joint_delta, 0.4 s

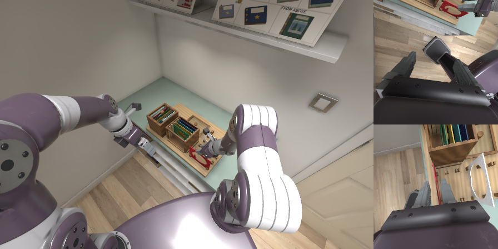R joints 27 -11 83 94 105 29 22, 377 -230 997, 50 28 -82, 49 -87 1, 29. L joints -17 11 -3 122 20 49 131, 355 36 1212, -3 -27 -96, -80 -58 19, 94. Torso joints 842. Base. Camera 12 -26 1713, 60 -21 -77, -33 -95 0

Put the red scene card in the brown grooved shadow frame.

R515536486516541510435500 L500499501500499500501500 B500500500
